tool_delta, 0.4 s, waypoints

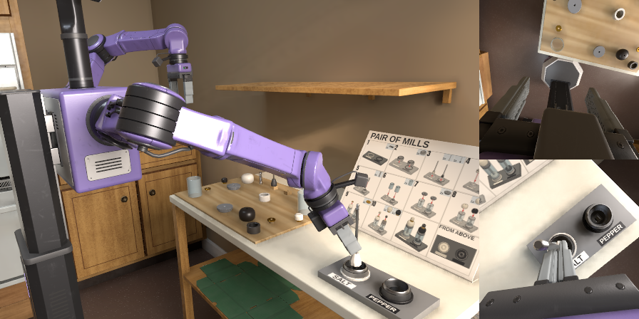R 227 387 715, 50 87 4, 8 0 -100, 5. L -211 94 1286, 0 100 0, 60 0 -80, 94. Base. Camera 475, -1 24 97, 100 5 0

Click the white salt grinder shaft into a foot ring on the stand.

R499500502500500500496 L500500500 B500500500
